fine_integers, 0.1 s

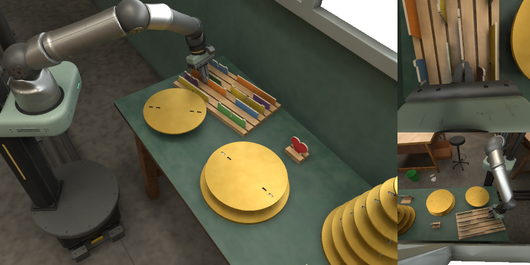R 633 222 48, 23 -25 -94, -74 -67 0, 4. Base. Camera 563 -940 1054, 2 65 -76, 100 -3 0
63276,22155,4757,27104,-11983,4825,422,0,0,0

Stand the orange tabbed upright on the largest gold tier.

63277,22155,5457,27103,-11992,4817,0,5,-4,-2
